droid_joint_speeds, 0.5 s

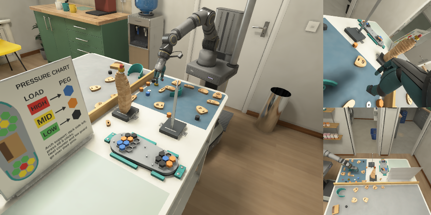R joints -11 36 -16 77 27 33 -28, 640 32 102, 0 0 -100, 98 18 0, 20, tips 13 16 104, 13 62 105, 6 36 62. Torso joints 514. Base. Camera 1371 636 596, -64 -50 -58, -65 76 7

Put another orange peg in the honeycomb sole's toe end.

[0.44, 0.35, 0.17, -0.37, 0.15, 0.11, -0.39, 0.75, 0.000, 0.000, 0.000, 0.000, 0.000, 0.000, 0.000, 0.000, 0.000, 0.000, 0.000, 0.000, 0.000]
